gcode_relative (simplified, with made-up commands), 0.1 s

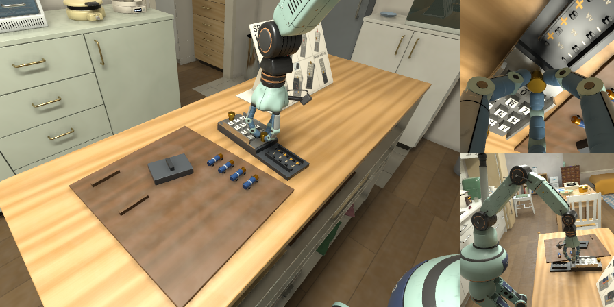R 483 -147 55, 0 0 -100, -11 99 0, 19, tips 0 -17 147, 14 8 147, -16 9 147. Base. Camera 144 361 467, 52 -57 -63, -71 -70 4

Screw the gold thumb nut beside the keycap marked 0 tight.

G91 G1 X0.4 Y-0.1 Z0.0 A0.0 B0.0 C-2.7 S2.6
M100 (thumb) 0.0 3.4 -2.2
M100 (index) -3.8 -2.1 -2.8
M100 (middle) 3.5 -2.7 -2.7
